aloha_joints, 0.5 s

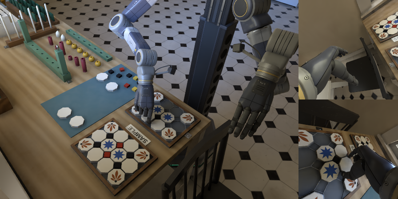R joints 11 49 -82 81 33 -56 26, 478 97 26, 0 0 -100, 71 70 0, 34, tips 15 13 125, 15 79 125, 6 45 62, -10 43 56, -22 42 51. L joints 73 46 -39 112 42 -104 4, 422 420 231, 0 0 -100, -98 -19 0, 96, tips 15 12 123, 21 -106 124, 4 -106 125, -13 -107 122, -28 -104 102. Torso joints 602. Base. Camera 952 539 741, -53 -49 -69, -71 71 4
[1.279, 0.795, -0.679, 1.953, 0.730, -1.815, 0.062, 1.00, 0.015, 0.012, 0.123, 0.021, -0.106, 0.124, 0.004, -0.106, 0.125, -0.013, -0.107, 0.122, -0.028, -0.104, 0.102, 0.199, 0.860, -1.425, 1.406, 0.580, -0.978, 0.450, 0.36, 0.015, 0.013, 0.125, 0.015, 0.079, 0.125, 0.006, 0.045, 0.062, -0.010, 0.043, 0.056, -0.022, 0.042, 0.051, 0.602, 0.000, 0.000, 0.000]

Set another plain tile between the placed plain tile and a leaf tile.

[1.279, 0.794, -0.679, 1.953, 0.730, -1.815, 0.062, 1.00, 0.015, 0.012, 0.123, 0.021, -0.106, 0.124, 0.004, -0.106, 0.125, -0.013, -0.107, 0.122, -0.028, -0.104, 0.102, 0.200, 0.853, -1.428, 1.399, 0.573, -0.968, 0.448, 0.40, 0.015, 0.010, 0.125, 0.015, 0.082, 0.125, 0.007, 0.045, 0.062, -0.010, 0.043, 0.056, -0.021, 0.041, 0.051, 0.602, 0.000, 0.000, 0.000]
